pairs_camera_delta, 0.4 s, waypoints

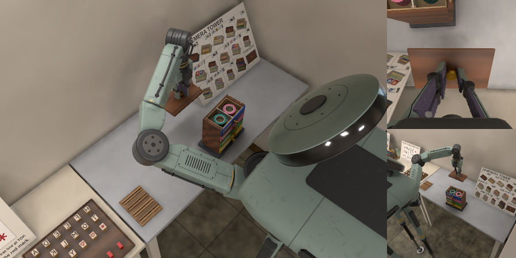R -49 -137 1303, -1 59 81, -66 60 -45, 20. Base. Camera 2005, 0 -59 -81

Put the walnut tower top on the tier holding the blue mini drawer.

position x=+118 y=+23 z=-25 rotation rx=-0.2 ry=-0.6 rz=-1.5 grip=-10 | base forward=+0 left=+0 turn_left=+0.0
